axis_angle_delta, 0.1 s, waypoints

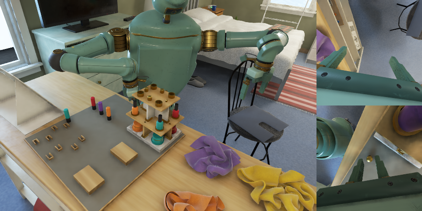R 380 -149 49, 0 21 -98, 100 0 0, 29. L 477 344 174, 0 0 -100, -38 92 0, 110. Camera 1190 -161 634, -81 11 -58, 10 99 5

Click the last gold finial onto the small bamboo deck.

right position: 0.0 0.0 -1.4; rotation: 0.08 -0.16 -0.98 0.8; gripper: 2.4
left position: 0.0 0.0 0.0; rotation: 0.10 0.26 -0.96 0.2
